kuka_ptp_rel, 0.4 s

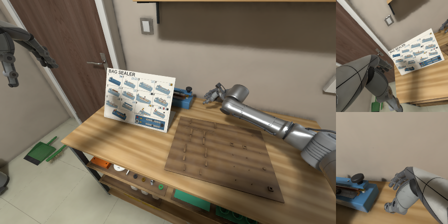R joints 54 48 -57 85 38 -40 96, 835 -192 93, 26 60 -75, 93 -38 2, 47, tips 13 19 134, 26 82 136, 7 83 135, -11 44 71. L joints 47 112 -12 130 103 -76 48, 473 399 414, 0 0 -100, -100 0 0, 104, tips 9 10 133, 25 -112 135, 6 -113 135, -11 -113 131. Torso joints 660. Base. Camera 140 6 568, 76 5 -65, 6 -100 0

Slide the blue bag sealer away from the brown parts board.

R: PTP_REL {A1 10.24, A2 7.38, A3 -5.24, A4 5.10, A5 15.78, A6 -6.01, A7 -14.83}
R: GRIP(46.5)
L: PTP_REL {A1 0.03, A2 -0.28, A3 0.26, A4 -0.12, A5 -0.03, A6 -0.40, A7 0.02}
SET_torso({t1 -0.9})
